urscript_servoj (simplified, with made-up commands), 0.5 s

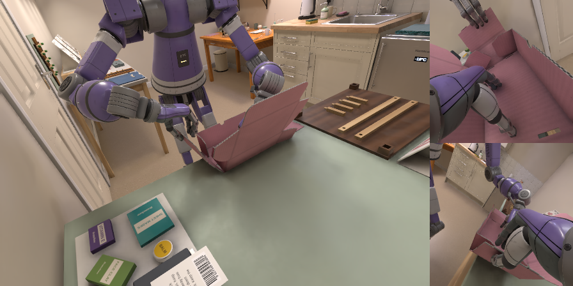R joints 54 49 -38 97 105 -76 -71, 418 -146 912, -3 25 -97, -11 96 25, 19, tips 16 19 124, 21 52 124, 4 53 124, -13 51 122. L joints 41 24 -31 93 58 -72 -49, 442 66 796, 1 -1 -100, -23 97 -1, 91, tips 14 5 125, 21 -101 125, 5 -101 124, -12 -101 121. Torso joints 469. Base. Camera 1016 -284 1261, -78 29 -56, 43 89 -14
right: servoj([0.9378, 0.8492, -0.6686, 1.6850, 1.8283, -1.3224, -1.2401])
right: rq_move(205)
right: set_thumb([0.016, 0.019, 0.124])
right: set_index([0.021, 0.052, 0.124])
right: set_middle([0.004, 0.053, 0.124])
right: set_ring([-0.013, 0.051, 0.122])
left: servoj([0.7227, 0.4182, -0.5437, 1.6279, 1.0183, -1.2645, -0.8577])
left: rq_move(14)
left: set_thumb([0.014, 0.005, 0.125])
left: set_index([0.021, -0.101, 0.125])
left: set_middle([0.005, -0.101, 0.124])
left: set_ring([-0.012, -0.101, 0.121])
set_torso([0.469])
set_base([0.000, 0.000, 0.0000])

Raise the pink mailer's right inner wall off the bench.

right: servoj([1.0214, 0.8023, -0.7528, 1.7973, 1.6549, -1.3192, -1.0296])
right: rq_move(255)
right: set_thumb([0.018, 0.054, 0.114])
right: set_index([0.019, 0.031, 0.116])
right: set_middle([0.005, 0.041, 0.120])
right: set_ring([-0.012, 0.047, 0.122])
left: servoj([0.7217, 0.4168, -0.5458, 1.6132, 1.0146, -1.2629, -0.8603])
left: rq_move(9)
left: set_thumb([0.015, 0.007, 0.125])
left: set_index([0.021, -0.100, 0.125])
left: set_middle([0.004, -0.102, 0.125])
left: set_ring([-0.012, -0.102, 0.121])
set_base([0.000, 0.000, 0.0001])
